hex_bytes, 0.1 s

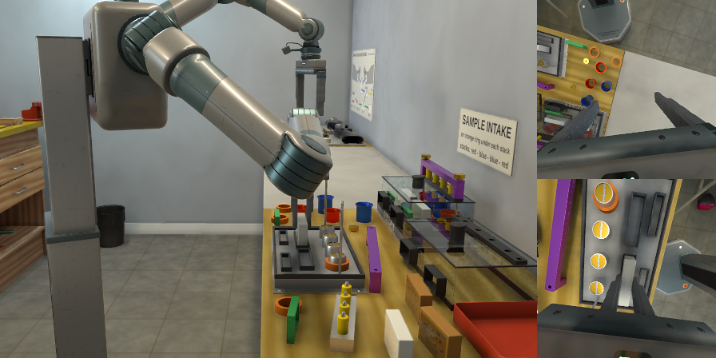R 87 404 1267, 0 100 -1, -100 0 -1, 23. L 137 157 1725, 0 100 0, -40 0 92, 128. Base. Camera 483, 0 22 98, 100 0 0

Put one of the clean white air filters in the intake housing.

800800800800800800DD3800800800800800800000800800800
